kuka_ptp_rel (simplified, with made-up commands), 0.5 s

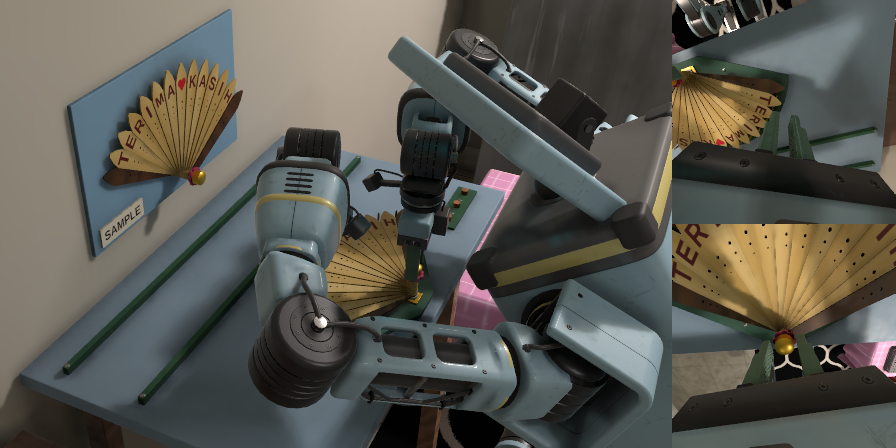R joints 148 15 -90 118 -70 85 93, 360 -1 880, 0 0 -100, 16 -99 0, 34. L joints 148 43 -87 111 112 -100 41, 460 178 944, 0 -1 -100, 50 87 -1, 14. Torso joints 248. Base. Camera 45 1042 1700, 33 -75 -57, -91 -42 3

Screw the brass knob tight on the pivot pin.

R: PTP_REL {A1 -4.90, A2 -0.19, A3 4.65, A4 0.03, A5 -2.80, A6 5.13, A7 -57.43}
L: PTP_REL {A1 0.06, A2 0.03, A3 0.04, A4 0.01, A5 0.05, A6 -0.04, A7 0.00}
